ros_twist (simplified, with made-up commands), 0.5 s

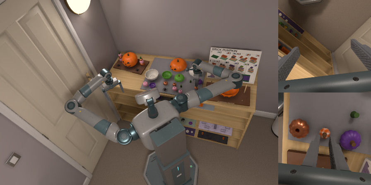R 322 -584 81, 0 0 -100, 68 -73 0, 22. L 507 128 293, 0 0 -100, 0 100 0, 128. Base. Camera -650 233 1581, 62 -17 -76, -47 -86 -20

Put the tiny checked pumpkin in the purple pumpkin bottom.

right_twist: {linear: {x: 0.002, y: 0.002, z: -0.029}, angular: {x: -0.01, y: 0.01, z: 0.00}}
right_gripper: {position: 0.022}
left_twist: {linear: {x: -0.001, y: 0.000, z: 0.000}, angular: {x: 0.00, y: 0.00, z: 0.00}}
left_gripper: {position: 0.128}
cmd_vel: {linear: {x: 0.000, y: 0.000}, angular: {z: 0.000}}
